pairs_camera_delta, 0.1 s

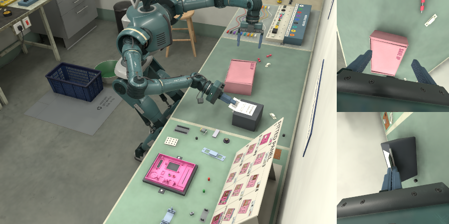R 304 -44 1501, 84 52 -14, -24 60 77, 0. L 433 -362 1716, -2 88 48, 95 16 -27, 100. Base. Camera 1082, -6 -74 -67

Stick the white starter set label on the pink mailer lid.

R: position x=-1 y=-2 z=-1 rotation rx=+0.0 ry=-0.1 rz=+0.0 | L: position x=+0 y=+0 z=+0 rotation rx=+0.2 ry=-0.1 rz=+0.1
